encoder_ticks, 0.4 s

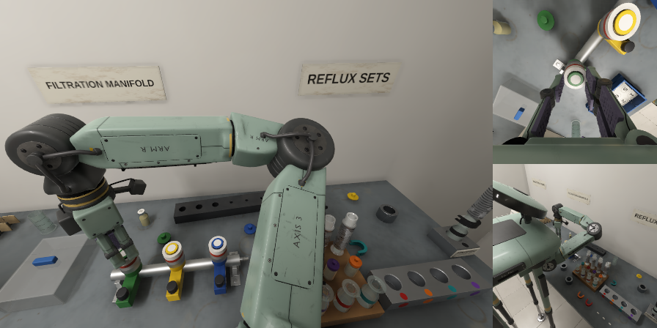R joints 28 114 -68 121 -58 95 149, 498 237 986, 0 0 -100, -76 -65 0, 35. Torso joints 605. Base. Camera 245 -7 1354, 83 -7 -55, -8 -100 0
2364,3349,1275,3423,1391,3124,3744,35,605,0,0,2048

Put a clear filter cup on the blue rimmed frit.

2433,3332,1322,3419,1404,3176,3693,53,606,0,0,2048
